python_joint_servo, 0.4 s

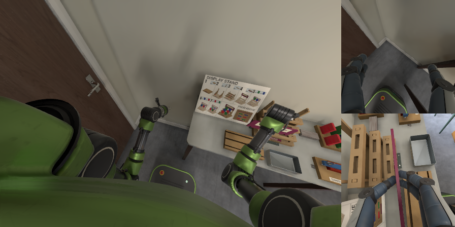R joints 19 14 112 -12 -78 147, 554 -483 189, -2 -55 -84, -100 2 1, 1, tips 0 -10 144, 12 8 146, -12 8 146. L joints -1 -14 129 17 -66 113, 500 228 112, 47 33 -82, 57 -82 0, 126, tips 0 75 145, 12 -74 147, -12 -74 147. Torso joints 617. Base. Camera 98 20 808, 49 16 -86, 30 -95 0
right.servo_j([0.330, 0.250, 1.952, -0.210, -1.354, 2.568])
right.gripper.move(0.001)
right.move_thumb(0.000, -0.010, 0.144)
right.move_index(0.012, 0.008, 0.146)
right.move_middle(-0.012, 0.008, 0.146)
left.servo_j([-0.025, -0.241, 2.244, 0.289, -1.157, 1.979])
left.gripper.move(0.126)
left.move_thumb(0.000, 0.075, 0.145)
left.move_index(0.012, -0.074, 0.147)
left.move_middle(-0.012, -0.074, 0.147)
torso.move(0.617)
base.move(0.000, 0.000, 0.000)

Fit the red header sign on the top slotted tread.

right.servo_j([0.380, 0.558, 1.642, -0.165, -1.344, 2.521])
right.gripper.move(0.000)
right.move_thumb(0.000, 0.004, 0.138)
right.move_index(0.012, -0.004, 0.141)
right.move_middle(-0.012, -0.004, 0.141)
left.servo_j([-0.025, -0.242, 2.245, 0.288, -1.157, 1.979])
